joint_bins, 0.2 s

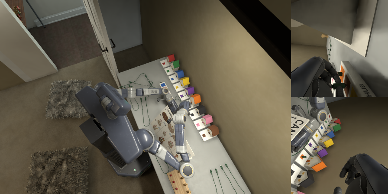R joints 67 78 -73 121 60 -66 -21, 497 -216 353, 56 -32 -76, 50 87 -1, 12, tips 17 28 106, 17 66 108, 6 44 74, -10 40 66, -21 39 60. L joints -2 45 -47 35 99 -58 -143, 545 -116 39, 44 -51 -74, 62 77 -17, 0, tips 16 -36 106, 18 -57 109, 6 -45 63, -10 -43 56, -22 -42 51. Torso joints 619. Base. Camera -48 -436 1607, 26 36 -89, 77 -64 -3

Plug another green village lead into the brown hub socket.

128 128 128 128 128 128 128 31 128 128 128 128 128 128 128 128 128 128 128 128 128 128 128 124 130 131 119 132 126 123 0 128 128 128 128 128 128 128 128 128 128 128 128 128 128 128 128 128 128 128
